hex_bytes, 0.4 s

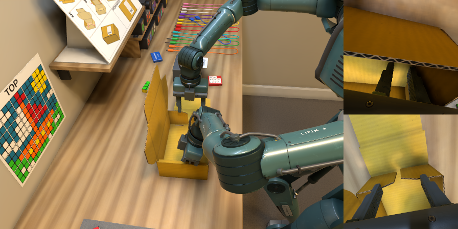R 23 690 741, -1 100 -1, 99 1 -15, 68. L -11 755 549, -36 93 -6, -13 -11 -99, 25. Base. Camera 1553, -4 69 72, 100 6 0

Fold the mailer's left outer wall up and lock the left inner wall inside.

8008008008018097FE5F97C180F7EF8C55707AEC08800800800
